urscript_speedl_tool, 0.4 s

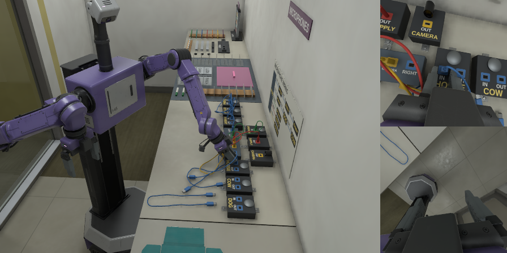R -360 661 793, 0 100 0, -53 0 -85, 94. L 198 884 1106, 58 81 -3, -7 1 -100, 28. Base. Camera 951, 0 54 84, 100 0 0

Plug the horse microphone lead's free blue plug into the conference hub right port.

speedl(in_tool([0.000, 0.000, 0.000, 0.00, 0.00, 0.00]), a=5) # right
rq_move(0) # right
speedl(in_tool([-0.035, 0.019, -0.148, 0.03, 0.00, 0.42]), a=5) # left
rq_move(180) # left
set_base([0.000, 0.000, 0.000])
